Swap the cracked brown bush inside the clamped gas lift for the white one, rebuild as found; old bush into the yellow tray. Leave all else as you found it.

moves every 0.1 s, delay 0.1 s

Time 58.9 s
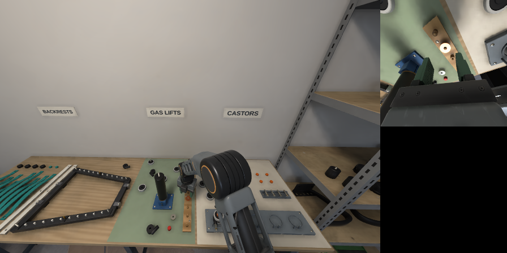C530 R497671359500600500592500460054e523564301

R484453499
R484453499
R484453500
R484453499
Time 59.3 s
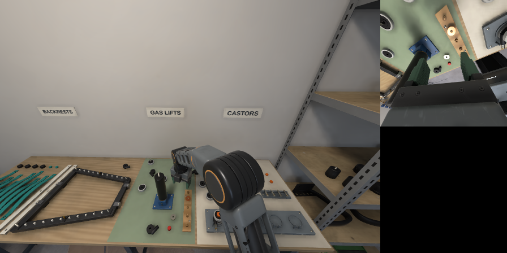C530 R490650359500600500592500460068e524558293

R482454499500500500500
R475460499
R467467499
R461480499
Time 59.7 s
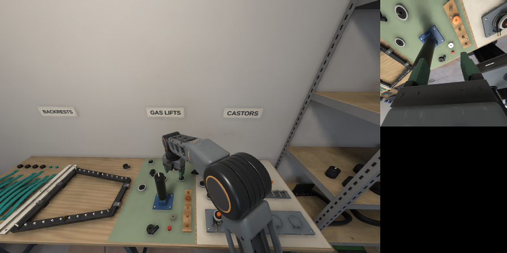C530 R481630358500600500592500460068e523556289

R459492498
R467508499
R480521499
R491532500
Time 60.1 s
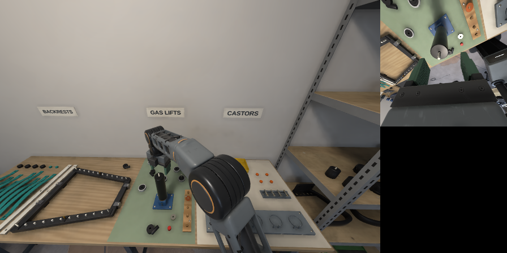C530 R465626358500600500592500460068e516560291

R497537500
R500532501
R501522500
R501512500
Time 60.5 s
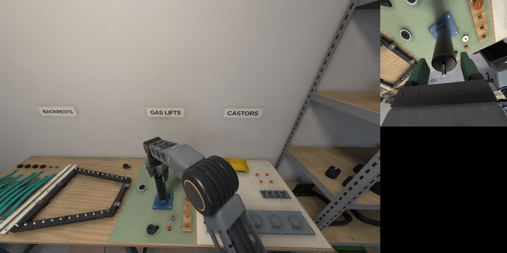C530 R463640358500600500592500460068e513563294

R500506500
hold
hold
hold
